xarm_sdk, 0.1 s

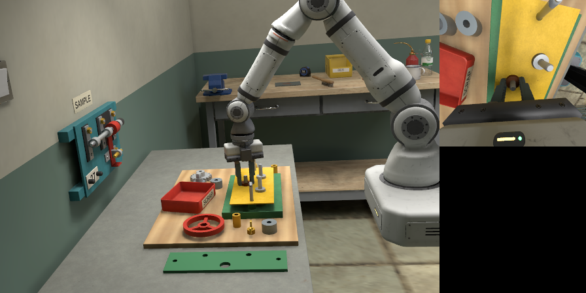R 522 -89 72, -1 0 -100, -96 -28 1, 28. Base. Camera 389 1242 589, 15 -95 -29, -99 -13 -8
arm.set_servo_cartesian([522.2, -89.4, 72.2, 179.6, 0.0, -73.9])
arm.set_gripper_position(213)
base.move(0.0, 0.0, 0.0)

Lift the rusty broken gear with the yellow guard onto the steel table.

arm.set_servo_cartesian([522.4, -89.2, 77.6, 179.7, 0.0, -86.3])
arm.set_gripper_position(2)
